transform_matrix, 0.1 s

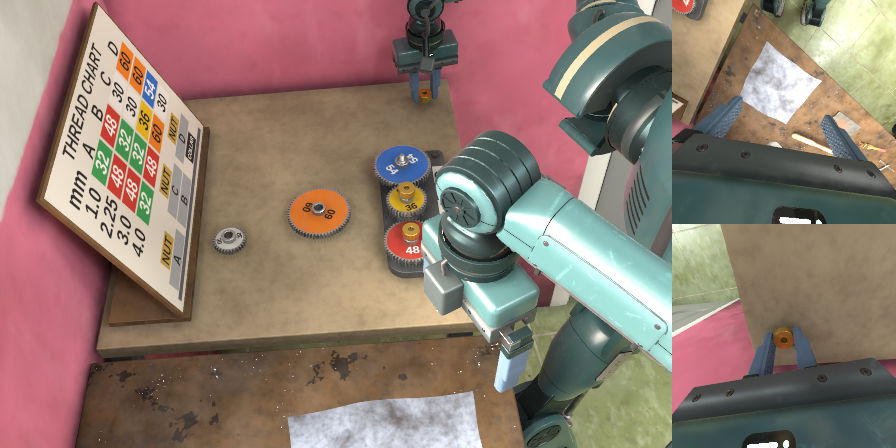R 75 -625 26, -1 0 -100, 96 -28 -1, 26. L 416 12 349, 0 0 -100, 0 100 0, 110. Base. Camera 665 317 979, -24 -59 -77, -89 45 -7
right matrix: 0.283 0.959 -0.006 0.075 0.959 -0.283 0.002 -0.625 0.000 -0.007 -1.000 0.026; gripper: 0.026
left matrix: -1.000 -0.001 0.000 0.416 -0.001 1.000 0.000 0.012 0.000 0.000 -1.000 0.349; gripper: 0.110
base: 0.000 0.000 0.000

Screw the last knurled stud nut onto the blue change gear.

right matrix: -0.028 1.000 -0.006 0.095 1.000 0.028 0.000 -0.601 0.000 -0.006 -1.000 0.045; gripper: 0.016
